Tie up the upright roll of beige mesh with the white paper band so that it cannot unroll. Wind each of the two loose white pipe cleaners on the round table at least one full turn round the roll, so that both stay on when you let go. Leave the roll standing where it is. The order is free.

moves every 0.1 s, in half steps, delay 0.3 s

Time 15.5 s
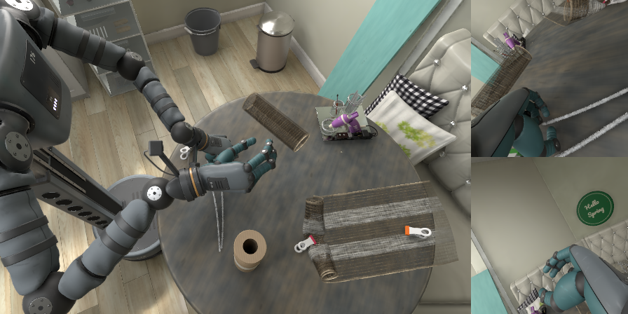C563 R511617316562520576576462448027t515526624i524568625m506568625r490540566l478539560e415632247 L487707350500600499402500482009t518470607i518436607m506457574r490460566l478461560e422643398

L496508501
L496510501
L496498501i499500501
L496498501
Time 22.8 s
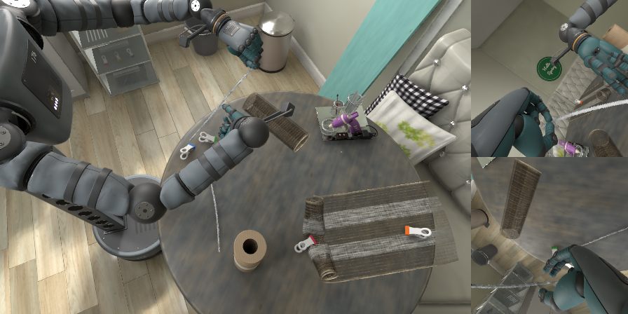C563 R493650360454524585520597484027t515526624i524568625m506568625r490540566l478539560e453627288 L514636387560575473458559569000t518462607i519448608m507455562r490457556l478458551e414627435

R485506523
R487504516
R492502507
L496498500
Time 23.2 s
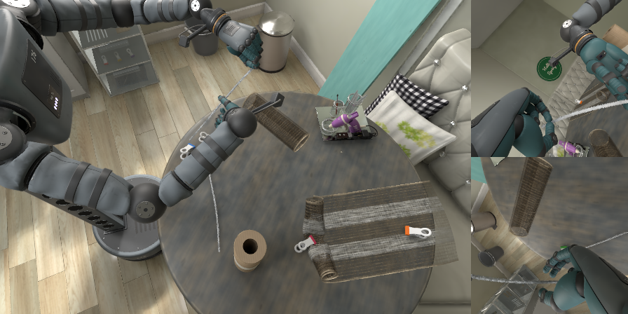C563 R490651369456524587525596486027t515526624i524568625m506568625r490540566l478539560e452630289 L514636388560575473458559569000t518462607i519448608m507455562r490457556l478458551e414627435

hold
hold
hold
hold
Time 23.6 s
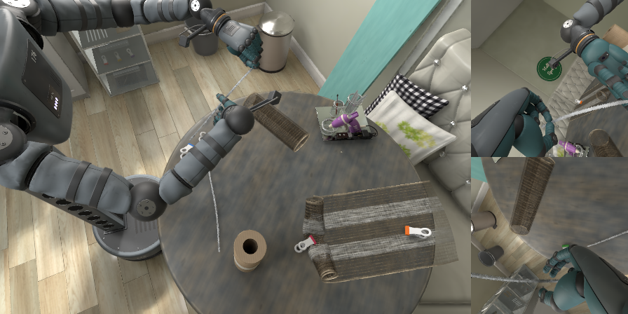C563 R489652370456524587524596486027t515526624i524568625m506568625r490540566l478539560e452630290 L513636388560575473458559569000t518462607i519448608m507455562r490457556l478458551e414627436

hold
hold
hold
R499500496t500502500i500498500m500498500
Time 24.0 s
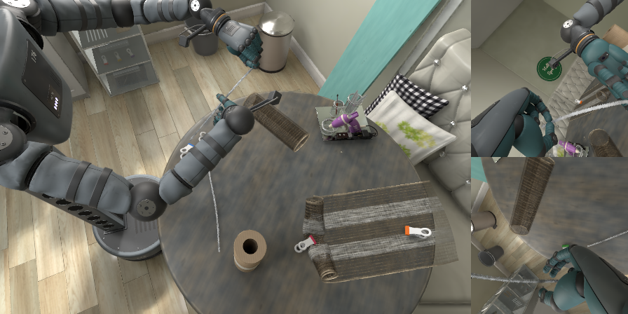C563 R489652370456524587524596486027t515526624i524568625m506568625r490540566l478539560e452630290 L513636388560575473458559569000t518462607i519448608m507455562r490457556l478458551e414627436

R498498494t500505500i500495500m500495500
R499498496
Rt500504500i500495500m500495500
Rt500504500i500495500m500495500
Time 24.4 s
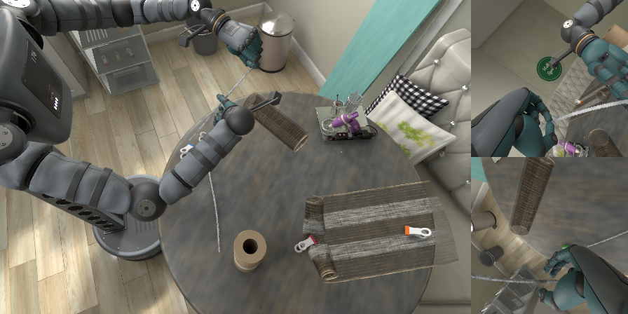C563 R490652370456524587524596486025t515527624i524567625m506567625r490540566l478539560e452630290 L513636388560575473458559569000t518462607i519448608m507455562r490457556l478458551e414627436

Ri500495500m500495500
Rt500504500i500495500m500495500
Rt500504500i500494500m500495500
Rt500504500i500494500m500495500
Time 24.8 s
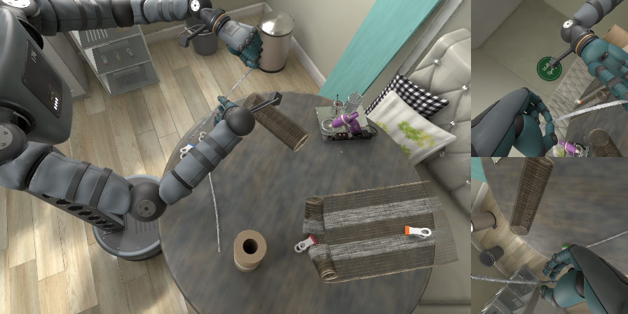C563 R490652370456524587524596486013t515532624i524560626m506560625r490540566l478539560e452630290 L513636388560575473458559569000t518462607i519448608m507455562r490457556l478458551e414627436

Rt500505500i500494500m500495500
Rt500505500i499494500m500494500
Rt500506500i499494499m500494500
Ri499494498m500493499
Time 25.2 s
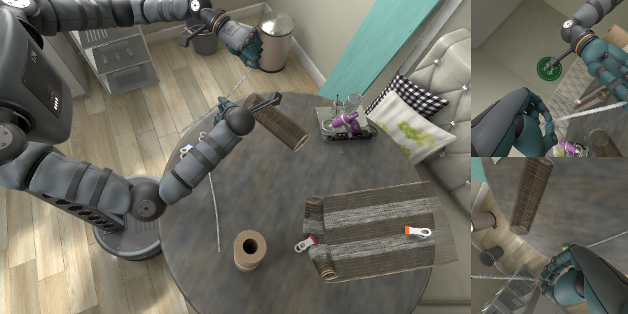C563 R490652370456524587524596486005t515535625i524554626m506555626r490540566l478539560e452630290 L513636388560575473458559569000t518462607i519448608m507455562r490457556l478458551e414627436

Rt500508498m500496498
Rt500514496i498493497m500493496r500500498l500500499
Rt501519494i497491497m499492495r500500497l501500497
Rt501519493m499491495
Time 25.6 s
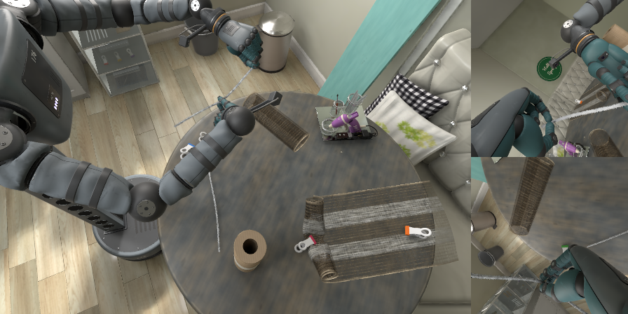C563 R490652370456524587524596486001t515535626i525551626m506552627r490540566l478539560e452630290 L513636388560575473458559569000t518462607i519448608m507455562r490457556l478458551e414627436

Rr500500497
Ri497491497r500500497l501500498
Rl501500498
Rt501519494r500500497l500500498
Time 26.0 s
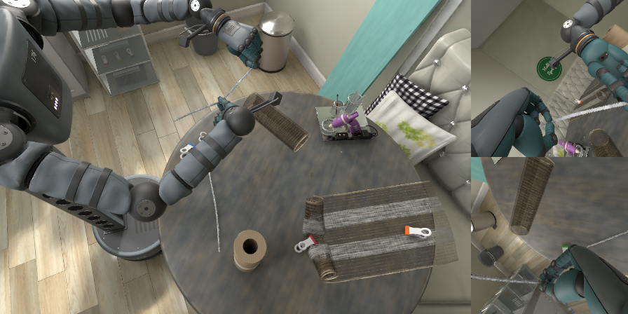C563 R490652370456524587524596486000t515536626i524549625m507551626r490540563l479539557e452630290 L513636388560575473458559569000t518462607i519448608m507455562r490457556l478458551e414627436

Rl500500498
Rr500501497l500500498
Rl500501498
Rr500501498l500501498
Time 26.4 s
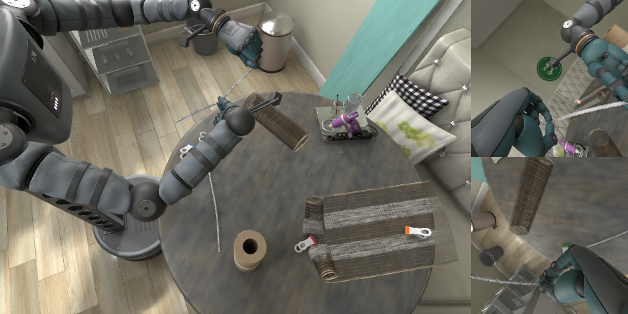C563 R490652370456524587524596486000t515535626i524548625m507551626r490540560l479539555e452630290 L513636388560575473458559569000t518462607i519448608m507455562r490457556l478458551e414627436

R498498501503502497500 L499496498496498501500
R503496503506508493500r499501498l500501499 L506492500490490508500
R510494504510516487500l500501499 L514486499483480516500
R516490509517522483500 L520480496475470523500
R519488510520526479500r500502499 L524476495470464527500
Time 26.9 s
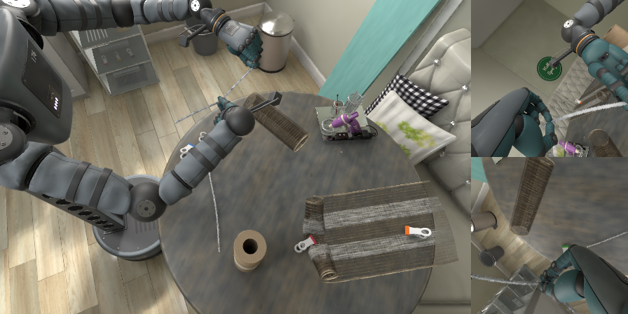C563 R490652370457523587525596487000t515535626i524548625m507551626r490541557l479540552e452631289 L514636388560575472457560568000t518462607i519448608m507455562r490457556l478458551e414627435

R520486507522526478500 L522474491469462530500
R521484504522526478500 L522474489469462530500
R519484505520526479500 L519474488469462530500
R519484503520526479500 L516474487469462532500
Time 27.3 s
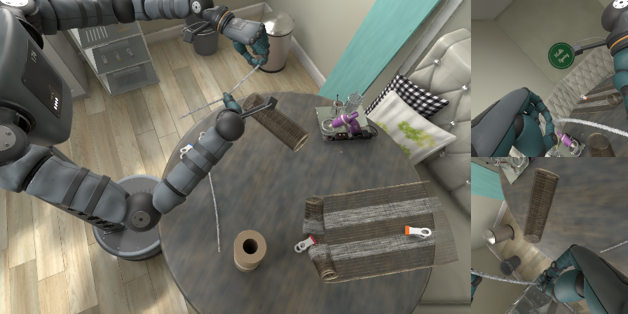C563 R494650372473517595535593493000t515535626i524548625m507551626r490542556l478541551e448635285 L518632387553579470435561546000t518462607i519448608m507455562r490457556l478458551e417623435

R518484502520526479500 L514474486469464532500
R515484500518524480500 L511476485469464532500
R513482501519522482500 L507478484470464533500
R514482499520522481500 L505480485470466533500
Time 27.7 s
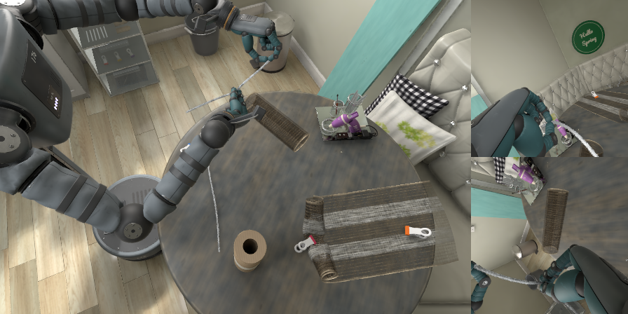C563 R500646373495505600549587499000t515535626i524548625m507551626r490543556l478541551e443641281 L523627385543583465414549511000t518462607i519448608m507455562r490457556l478458551e422618431

R514482497519524482500 L503482486470466533500
R511480496519524482500 L501484487470464533500
R509480496518524480500 L497488488470464533500
R509480494518524480500 L493490488470464533500
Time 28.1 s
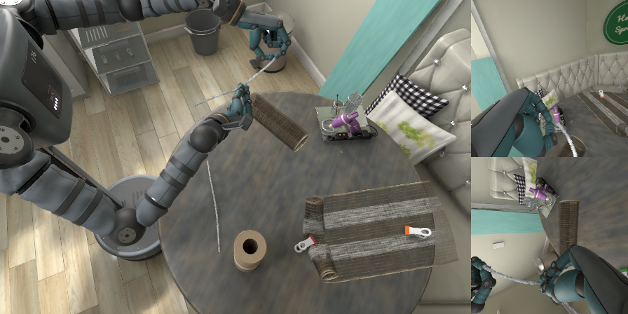C563 R505642373512489599562579501000t515535626i524548625m507551626r490543556l478541551e437646281 L525622381532584456406525478000t517462607i519448608m507455562r490457556l478458551e429613423

R508480493520522481500 L489492489472464533500
R507480491520522481500 L486498491474464532500
R504480490520524481500 L481508497474464532500
R502478488520524481500 L476518505472464533500
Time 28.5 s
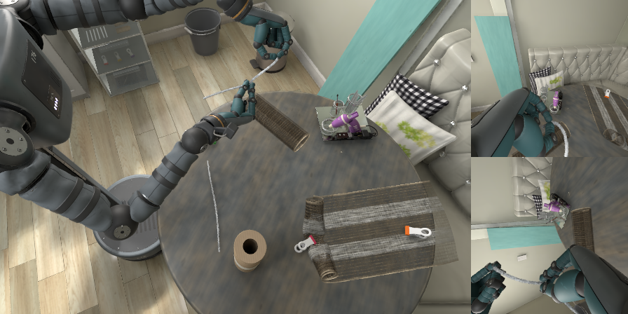C563 R509637372527473592572569499000t515535626i524548625m507551626r490543556l478541551e429654286 L525620378525580445414492450000t517462607i519448608m507455562r490457556l478458551e433607415

R502480488520524481500 L473526519472464533500
R502482488518524480500 L474530521474464532500e497498503
R502484488518524480500 L478522511473464530500
R501482487519522482500 L480508497471464531500
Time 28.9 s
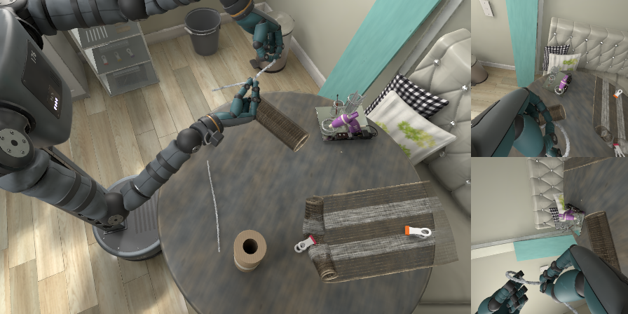C563 R511632369537454581581558496000t515535626i524548625m507551626r490543556l478541551e420662297 L522621376522573435436460434000t517462607i519448608m507455562r490457556l478458551e435604410

R500484485519522482500 L479498485472464533500
R499488487514518486500 L484496487479474523500
R497498497503504497500 L494502500495496504500
R498504505492490507500 L503508514512516487500
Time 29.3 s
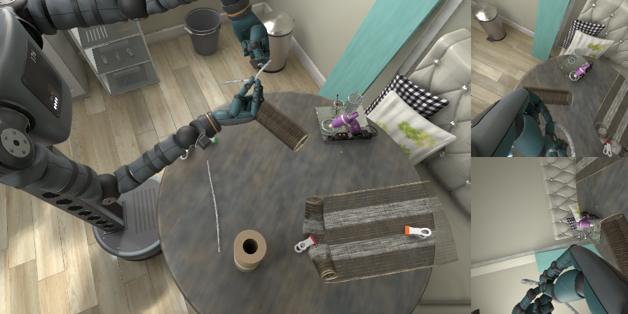C563 R512627365542438566588546488000t515535626i524548625m507551626r490543556l478541551e412664311 L517625379525563427469434432000t517462607i519448608m507455562r490457556l478458551e435603410

R496510512486482514500 L509512522523530476500
R494512513485480517500e536498438 L508512525527534470500
R494512511485482517500e538494438 L507510523526530473500
R494508507488484513500e533490453 L505508517519524477500
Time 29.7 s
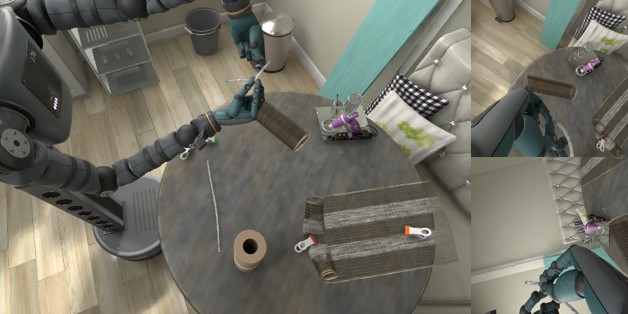C563 R512627364542435563589544486000t515535626i524548625m507551626r490543556l478541551e410664314 L517626378526561425476429433000t517462607i519448608m507455562r490457556l478458551e435602409

R494506507491488510500e525488466 L501504513513518484500
R495504504494492507500e519490477 L499504509509512490500
L497500503504506494500
L497500499501502497500
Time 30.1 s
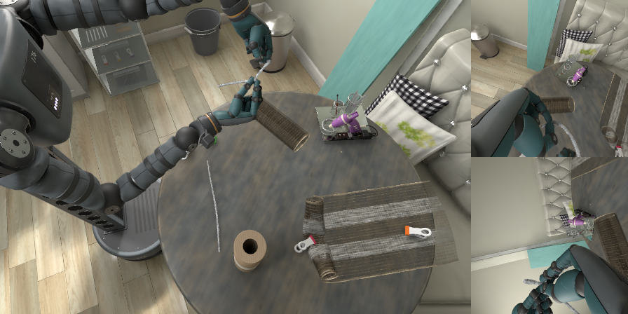C563 R511630367540447575584553493000t515535626i524548625m507551626r490543556l478541551e416663302 L519628383522570432449449431000t517462607i519448608m507455562r490457556l478458551e433607414

hold
L496498500
Lt502488493i503511493m500500501l500500501
Lt501495496i501503496m500501504r500502502l500500502
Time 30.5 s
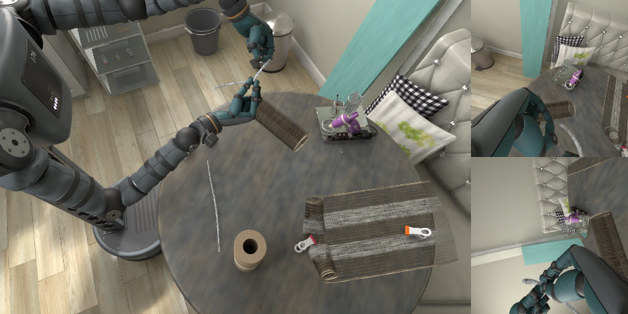C563 R511631368539450578583556494000t515535626i524548625m507551626r490543556l478541551e418662299 L520629385522571433442455432000t517462607i519448608m507455562r490457556l478458551e433608416

Lt500504499i499493499m500503506r500501505l501503504
Lt500508500i499488500m500501510r500502509l501502507
Lt500510501i498488501l501502506
Lt500506501
Lt500502500i499498500m500500502r500500502l500500502
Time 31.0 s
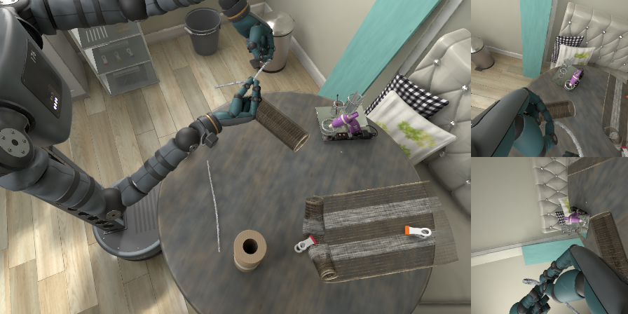C563 R511631368539450578583556494000t515535626i524548625m507551626r490543556l478541551e418662299 L519629385522571433442455432000t517462606i519446607m507456566r490459558l478459553e433608416

hold
Li500501500
hold
R500500496500502500500 L500492500501502502500
R507498484503506503500 L507474501503506503500
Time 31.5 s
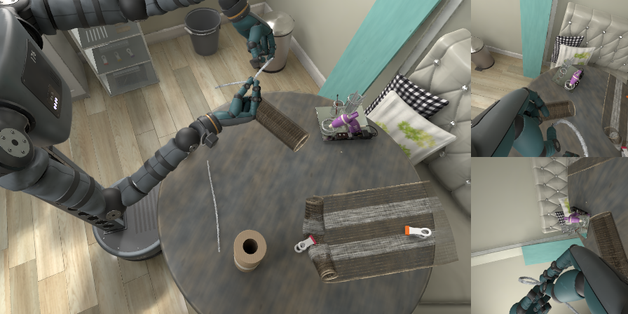C563 R511631368539450578583555494000t515535626i524548625m507551626r490543556l478541551e418662299 L519629385522571433442455432010t517471607i517435608m507457574r490459566l478461559e433608416

R514498471507510508500 L501462493510508504500
R523496454511516511500 L485468478522508502500
R528496441513520512500 L467482461533510497500
R531496438516522513500 L453502448539510495500
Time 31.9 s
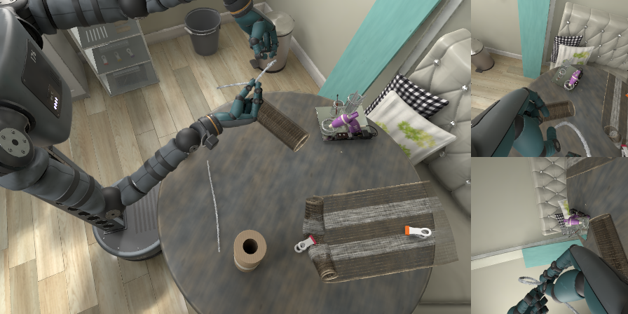C563 R512631366542449575582557493000t515535626i524548625m507551626r490543556l478541551e418663299 L521625385519573434441455433010t517471607i517435608m507457574r490459566l478461559e434605414

R535494437517524515500e501500534 L445518442542510492500
R537494436517524517500e508496538 L443522448542510487500
R532494440516522513500e511494534 L455522458537512490500
R525496454513518510500e514492520 L481528464525512497500
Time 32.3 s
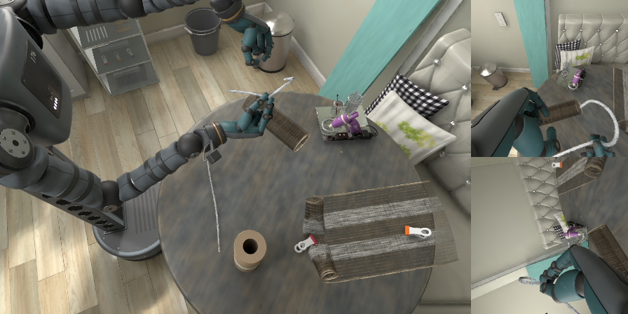C563 R520630352558447562574566487000t515535626i524548625m507551626r490543556l478541551e415663304 L513624376516587454435475428010t517471607i517435608m507457574r490459566l478461559e435602411

R518498469508514510500e516492507 L505530470515510500500
R512496480504510505500e513494501 L515524477507508501500
R506498487503506503500e508496499 L511516485503504503500
Re506498500 L502506495501502502500
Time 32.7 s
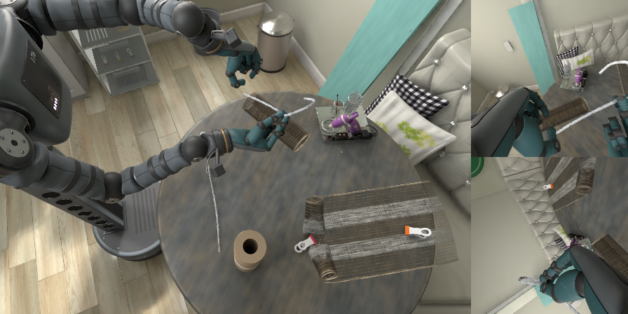C563 R528629340571447547565574485000t515535626i524548625m507551626r490543556l478541551e417663310 L507630368519595475428496430010t517471607i517435608m507457574r490459566l478461559e435606409

hold
L497498503
hold
hold
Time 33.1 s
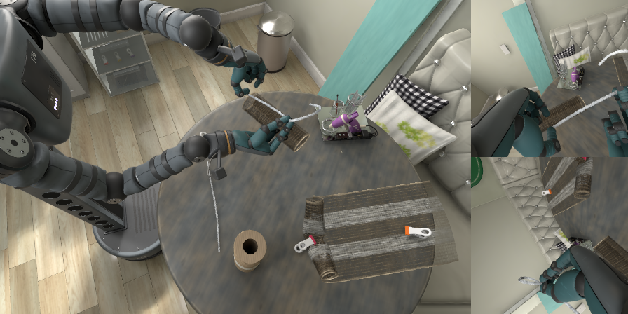C563 R529629337574448543563576484000t515535626i524548625m507551626r490543556l478541551e418662310 L509633365517596477426497432010t517471607i517435608m507457574r490459566l478461559e436606405

hold
R496498501
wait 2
L498508501
L499516498500498500500
L500522494
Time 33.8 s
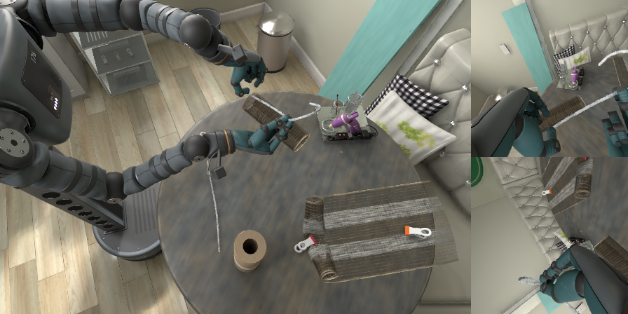C563 R529629337574448543563576484000t515535626i524548625m507551626r490543556l478541551e418662310 L509633365517596477426497432010t517471607i517435608m507457574r490459566l478461559e436606405

L500522494499498498500
L499518496
L499512496498498501500
L497506499
